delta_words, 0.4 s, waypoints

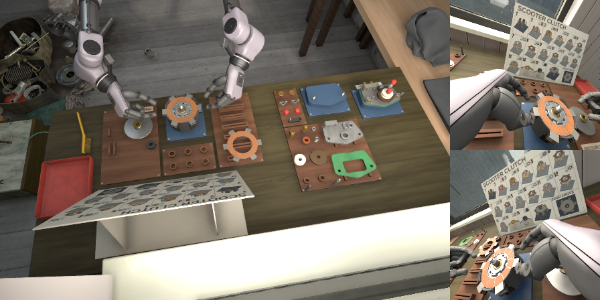R -238 713 474, 86 51 9, 2 14 -99, 15, tips 15 26 124, 22 68 126, 5 44 74, -11 40 66, -27 38 60. L -54 711 504, -77 62 -16, -30 -12 95, 16, tips 15 -25 124, 22 -68 126, 5 -43 74, -11 -40 66, -27 -37 59. Base. Camera 814, 0 91 42, 100 0 0

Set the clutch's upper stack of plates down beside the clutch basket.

R right 23 down 37 away 3 tipnear 1 tipleft 7 close 1t500500500i501500500m500500501r500500500l500500500 L left 24 down 38 near 4 tipaway 1 tipright 7 close 1t500500500i501500500m500500500r500499500l500500500 B500500500
